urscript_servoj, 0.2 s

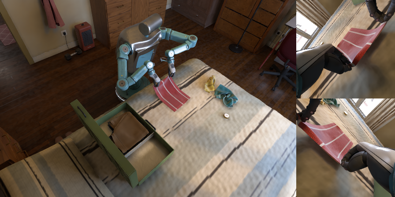R joints 70 37 -60 139 38 -107 69, 462 -121 111, -6 -1 -100, 99 14 -6, 0, tips 16 46 121, 21 56 123, 5 54 124. L joints 109 34 -99 135 51 -84 93, 462 78 111, -7 2 -100, -98 20 7, 0, tips 15 -37 125, 21 -52 126, 5 -51 126. Torso joints 113. Base. Camera 1235 -1018 1409, -42 45 -79, 66 75 7
servoj([1.2263, 0.6534, -1.0398, 2.4347, 0.6551, -1.8593, 1.2104]) # right
rq_move(255) # right
set_thumb([0.016, 0.046, 0.121]) # right
set_index([0.021, 0.056, 0.123]) # right
set_middle([0.005, 0.054, 0.124]) # right
servoj([1.9085, 0.5977, -1.7300, 2.3598, 0.8815, -1.4745, 1.6229]) # left
rq_move(255) # left
set_thumb([0.015, -0.037, 0.125]) # left
set_index([0.021, -0.052, 0.126]) # left
set_middle([0.005, -0.051, 0.126]) # left
set_torso([0.113])
set_base([0.000, 0.000, 0.0000])

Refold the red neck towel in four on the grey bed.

servoj([1.2340, 0.6490, -1.0339, 2.4201, 0.6627, -1.8559, 1.2015]) # right
set_thumb([0.017, 0.054, 0.118]) # right
set_index([0.020, 0.051, 0.122]) # right
set_middle([0.005, 0.051, 0.123]) # right
servoj([1.9130, 0.5982, -1.7248, 2.3476, 0.8912, -1.4683, 1.6102]) # left
set_thumb([0.017, -0.056, 0.118]) # left
set_index([0.020, -0.039, 0.120]) # left
set_middle([0.005, -0.045, 0.123]) # left
